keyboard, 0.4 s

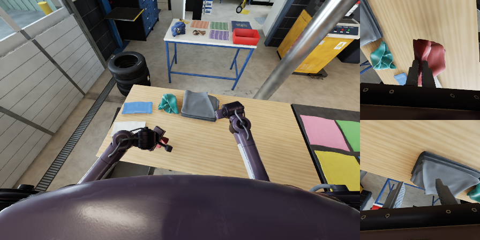R 259 607 420, 14 86 49, -96 23 -14, 60. L -112 618 269, 8 91 42, -54 39 -74, 6. Base. Head 0 58. Camera 1641, 0 85 53, 100 0 0

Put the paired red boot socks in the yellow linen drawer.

L> a48 s30
